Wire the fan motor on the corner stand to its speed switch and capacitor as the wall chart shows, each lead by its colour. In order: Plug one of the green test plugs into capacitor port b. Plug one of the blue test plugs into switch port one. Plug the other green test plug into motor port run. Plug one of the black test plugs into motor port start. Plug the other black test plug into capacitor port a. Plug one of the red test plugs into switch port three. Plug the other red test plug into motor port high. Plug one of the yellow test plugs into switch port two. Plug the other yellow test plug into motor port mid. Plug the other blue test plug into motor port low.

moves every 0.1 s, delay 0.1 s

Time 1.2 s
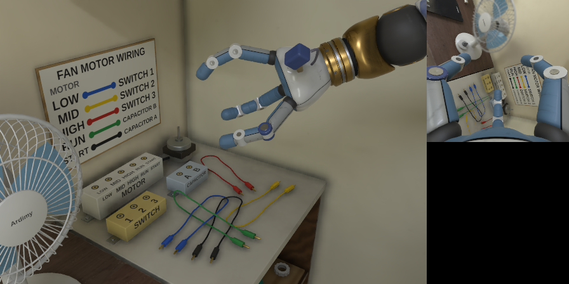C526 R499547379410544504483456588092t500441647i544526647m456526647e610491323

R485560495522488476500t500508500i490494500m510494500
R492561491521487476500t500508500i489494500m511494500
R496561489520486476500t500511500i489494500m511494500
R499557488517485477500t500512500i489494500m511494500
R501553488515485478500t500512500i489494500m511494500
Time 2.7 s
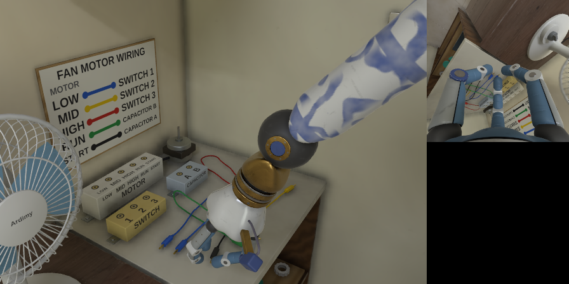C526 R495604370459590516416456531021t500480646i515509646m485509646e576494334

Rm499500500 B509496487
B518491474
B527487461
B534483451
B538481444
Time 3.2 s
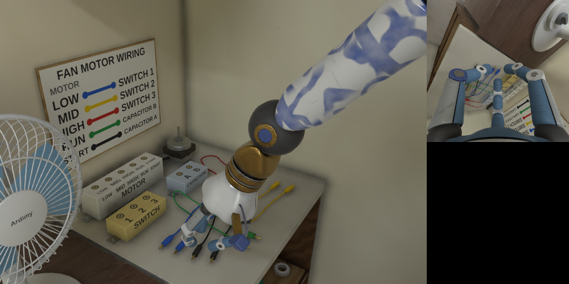C526 R493604383460590519418456537026t500479646i518511647m482510646e571494341

B540480441
B541479440
B539480443
B534482450
B527486460
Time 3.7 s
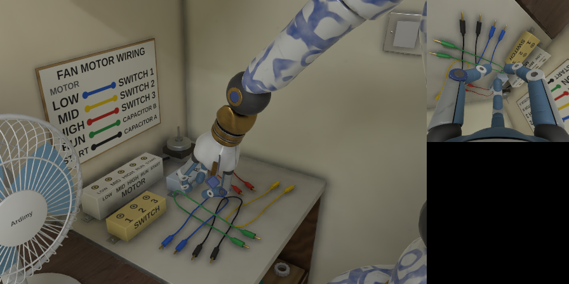C526 R490604423465590527428456554026t500479646i518511647m482510646e558494366

B519491471
B511495484
hold
hold
hold
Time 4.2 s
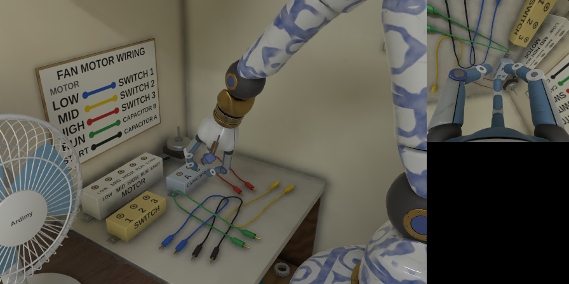C526 R492604441468590530433456560026t500479646i518511647m482510646e554494377

hold
hold
hold
R501500499499500498500
R503500498496499495500
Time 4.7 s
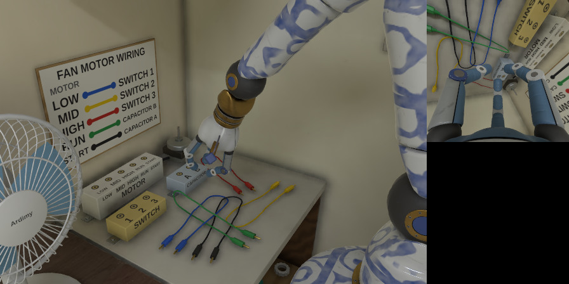C526 R492604440468590530433456560026t500479646i518511647m482510646e554494377

R508500495490498488500
R514500492484498480500
R518500490479497472500
R521500489475496468500
R523502487472495466500
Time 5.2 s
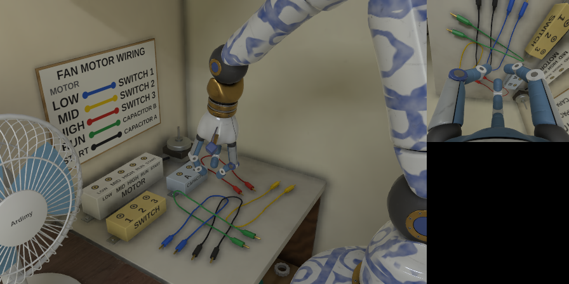C526 R498604436494599509423490563026t500479646i518511647m482510646e548496381

R523505487472495466500
R523513486471496467500
R522522487472497469500
R519530489476498474500
R515535491481498480500
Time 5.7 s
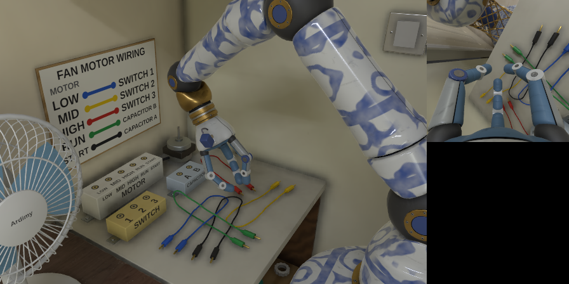C526 R512608428550578463435562543026t500479646i518511647m482510646e526516399

R509537494488499488500
R504536497495499495500
R502533499
R501529499
R500520500
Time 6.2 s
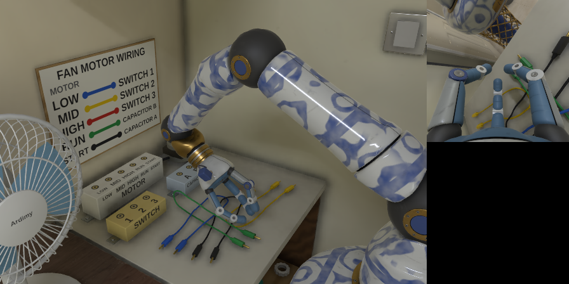C526 R517626425565558451448581528026t500479646i518511647m482510646e515535409

R500510500
R500503500
hold
R500500500
hold
Rt500502500i498498500m502499500
R500502500t500503499i495497498m505497498
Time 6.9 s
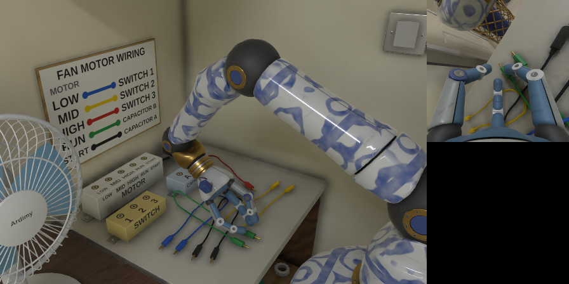C526 R517632425565559451448581528026t500479646i518511647m482510646e514539410

R500504500t500512495i484491492m515491492
R501505501t500502500i497498499m503499499
R501505501t500508497i490494495m509495495
R500505500t500495503i508504504m493504504
R500505500m493504504
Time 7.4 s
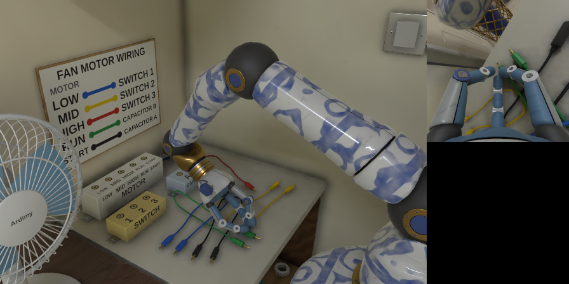C526 R517634425565559451448581528004t500488644i507504642m492505642e514540411

R500505500
R500505500i504503502
R500505500i502502501
R500505500
R501506500i501502501m498503501
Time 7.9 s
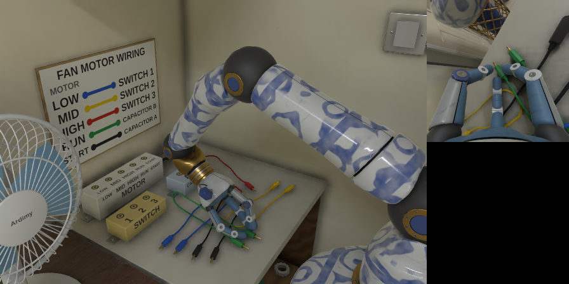C526 R517636425565559451448581529019t500482647i516509646m486506646e513542411

R501506499m498505502
R501499499m497507502
Ri501505501m496508503
Ri501504501m497509502
Rm496508502
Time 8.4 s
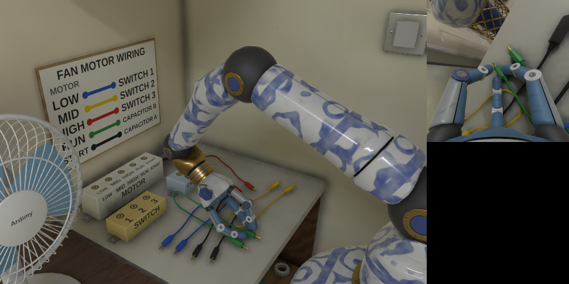C526 R517636425565559452448580529019t500482647i516509647m485506646e513542411

hold
Ri500502500m496508502
Rm496509502
R501503500
R501504500m496510503
Rm495510503
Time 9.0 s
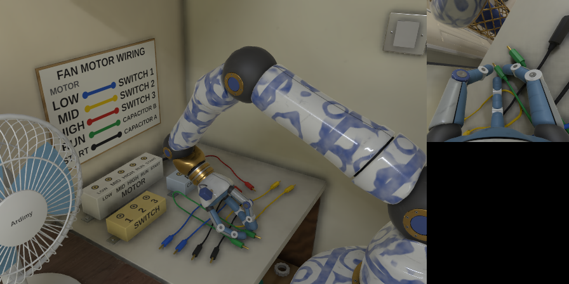C526 R517636425565559452448580529019t500482647i516509646m486507646e513542411

Rm495511503
Rm495512503
Ri500503501m494513503
Rt500501500i485492495m515493494
Ri481489491m520490488
Ri484491492m519492489
Ri486496493m515499492
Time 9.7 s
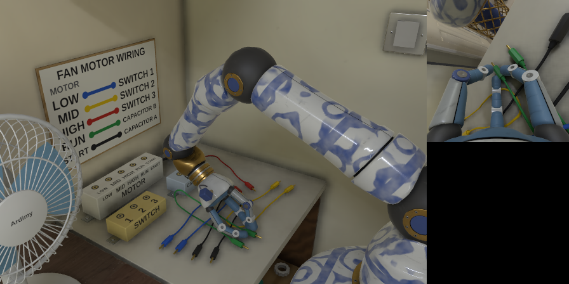C526 R517637426565559452448580529011t500483647i512504646m489501644e513542411

Ri485498493m513503495
hold
Rm512504496
hold
hold
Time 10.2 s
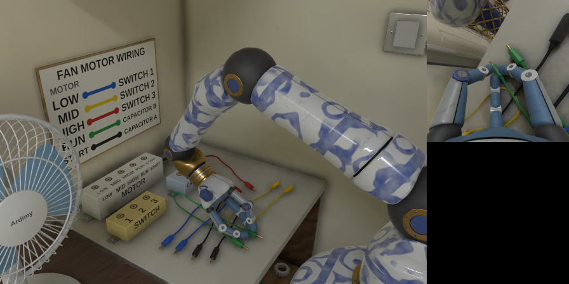C526 R517637425565559451448581529011t500483647i512503646m490499643e513543411

hold
hold
Ri485494491m519496487
Ri479492486m522496485
hold
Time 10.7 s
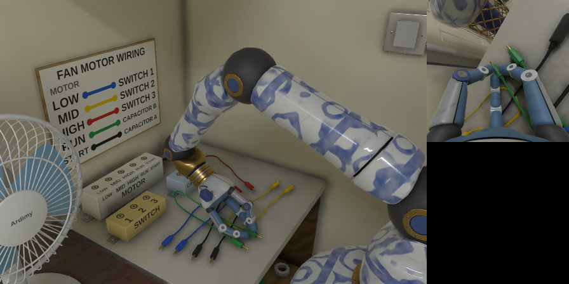C526 R517637425565559451448581529011t500483647i512503646m490499643e513543411

Ri479495487m521498487
hold
hold
Rt500501499
hold
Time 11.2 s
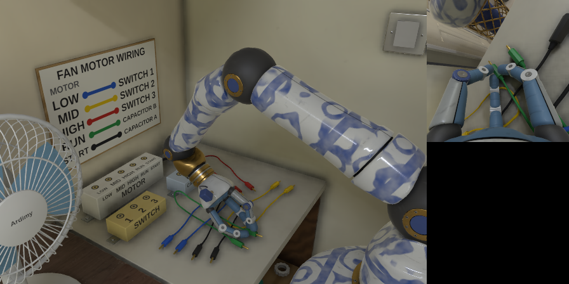C526 R517637425565559451448581528011t500483647i512501644m490497642e513543412

hold
R500496500
R500491500
R500480500
R500471501
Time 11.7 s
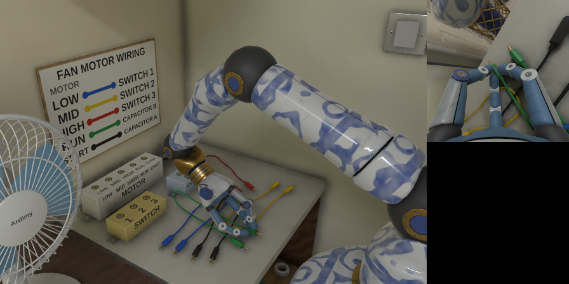C526 R517636425565559451448581528011t500483646i512501644m490497642e513541411

R502465506501500501500
R504463515503500502500
R505464534509501507500
R505468552515502513500
R502478568522503519500
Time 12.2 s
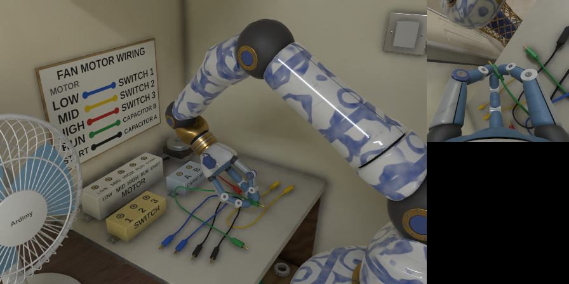C526 R518618433561565455444575534010t500483646i512501644m490497642e520529409

R498488576527503524500
R492495577529504528500
R487497571530504529500
R475499555531505530500
R463500538531505532500
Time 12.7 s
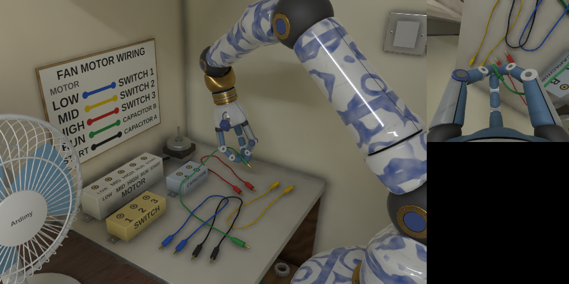C526 R514613471522597491425523562010t500483646i512501644m490497642e534518411

R454500523529505533500
R451500514527504532500
R453500504523504528500
R460501497518503522500
R471505493512502515500
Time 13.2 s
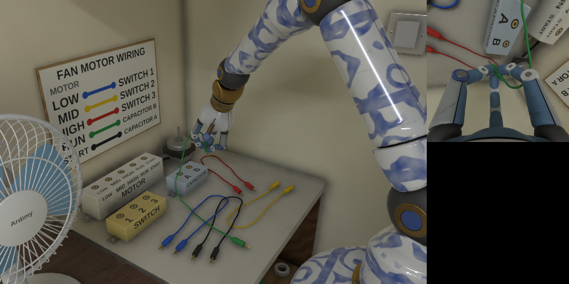C526 R491613485471588539438452562010t500483646i512501644m490497642e542509405

R483508493506501509500
R491510495503500504500
R497509498
hold
R500501500
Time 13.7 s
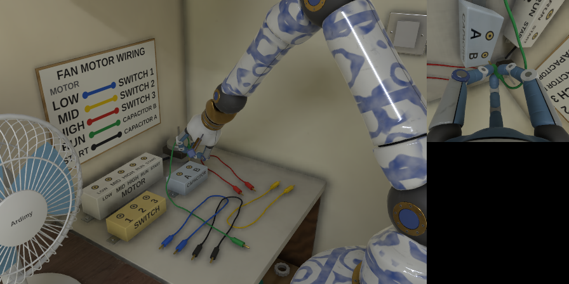C526 R482616484460577550447436556010t500483646i512501644m490497642e543510408

hold
hold
hold
R500501500
R500503500500500501500
R500504500
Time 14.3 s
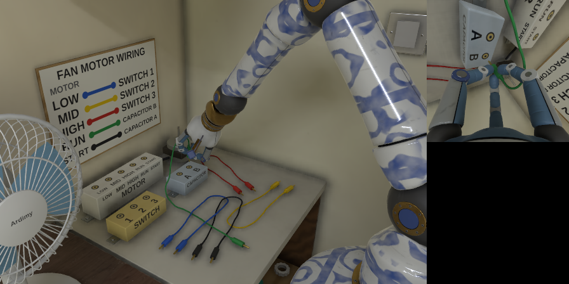C526 R482617484460577549447436556010t500483646i512501644m490497642e543511408

R500504499
R500505499501500500500
R500505500
R500504500500500501500
R500504500500500501500
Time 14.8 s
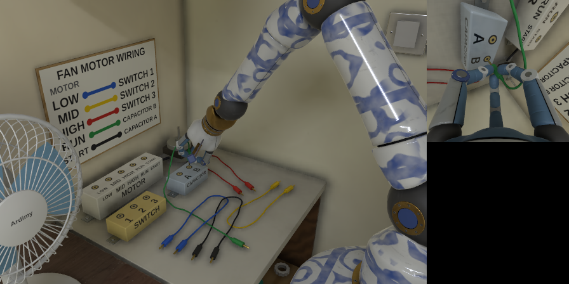C526 R481619483459576550448435556010t500483646i512501644m490497642e543512410

R500504501
R500503501
R500502502
R500502503
R499503502
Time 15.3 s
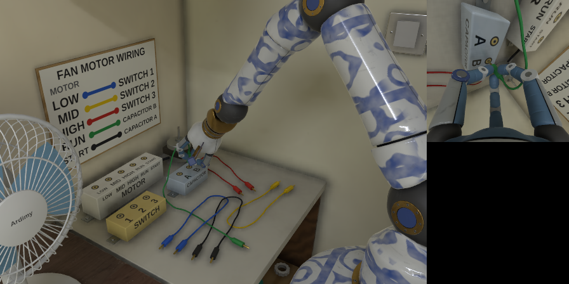C526 R481621484458576550448435556010t500483646i512501644m490497642e544513412

R500503500
R500504500
R500505500
R500504500t500500501
hold
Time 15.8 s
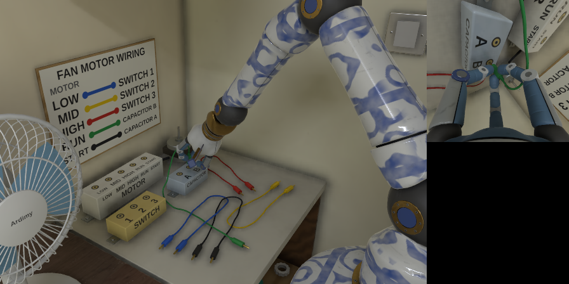C526 R481623485458576550448435556010t500483646i512501644m490498642e543514413

R500502499500500500500
Rt500501501
Rt500501500
hold
R500503500
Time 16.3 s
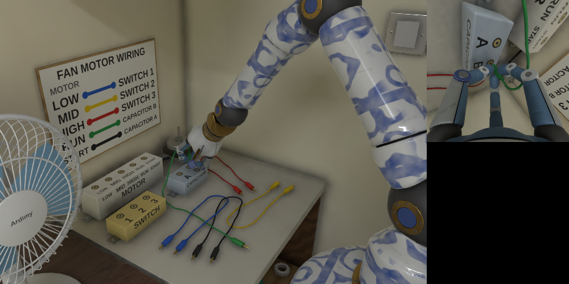C526 R481623484458576551449435555010t500483647i512501644m490498642e543514413

R500504500
R500505499
R499505500
hold
hold
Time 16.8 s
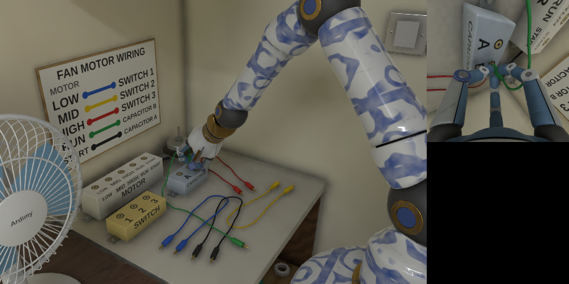C526 R481624484458575551449434555010t500483647i512502644m490498642e543515414

R500503500
hold
hold
hold
R500504499
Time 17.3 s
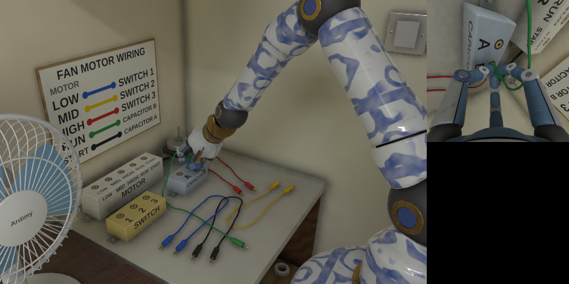C526 R482624484458575551449434555010t500483647i512502644m490498642e543515414

R500506499
R500507499
R499507499t500499500
R499507499t500498499
R500507500
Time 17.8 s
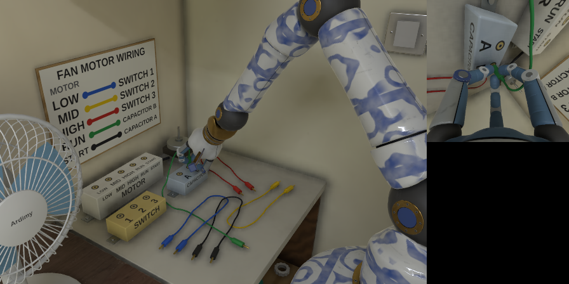C526 R482625484458575551449434555010t500483647i512503644m490499642e543515414

Ri480493488
Rt500501500
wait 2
R500507499
R500508499
R500509500
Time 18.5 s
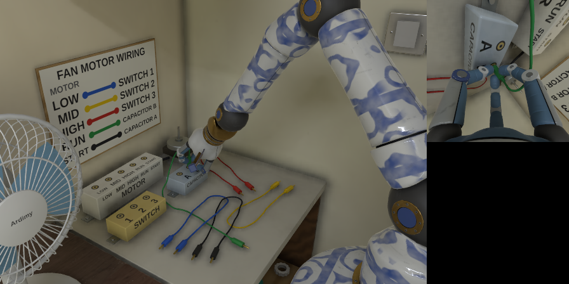C526 R482625484458575551449434555010t500483646i512504644m490499642e543516415

hold
R500507500t500497502
R499507500t500496502
R499508499t500495503
Rt500494503
R500509499t500492504
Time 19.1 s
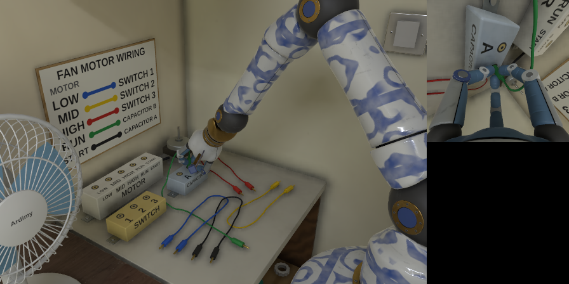C526 R482626484458575551449434555009t500485646i512504644m490499642e543516415

R501509499t500491504
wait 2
R500506500t500498500i489496495m511497494
R500503500t500499500i499500500m501500500
R500501500i501500500m499501500
R500499499t500498500i501501500m499501500
R502496498t500497500i501501499m498502500
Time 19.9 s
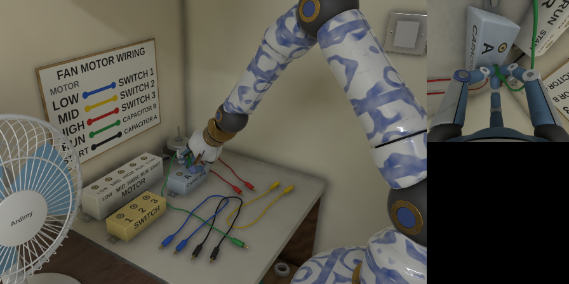C526 R482626484458576550448435555010t500486646i513505645m489500643e543516415

R503493496t500496500i502501499m498502500
R506485494t500497500i502501500m497502500
R507478492t500497501i502502501m497503502
R506472492i502503502m497505503
R504472493499501500500i502504502m497506503
